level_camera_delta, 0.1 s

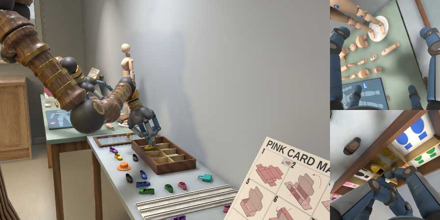R -59 436 1337, 39 92 -5, 85 -34 40, 0, tips 0 35 115, 12 0 175, 0 -7 140, -12 0 175. L -385 320 1734, 38 78 49, 70 10 -70, 195, tips 0 110 179, 110 0 179, 0 -110 179, -110 0 179. Base. Camera 500, 0 21 98, 100 0 0

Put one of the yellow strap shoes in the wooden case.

R501514498501501500500t500499506i485500490m500492488r515500490 L500500500500500500500 B500500500
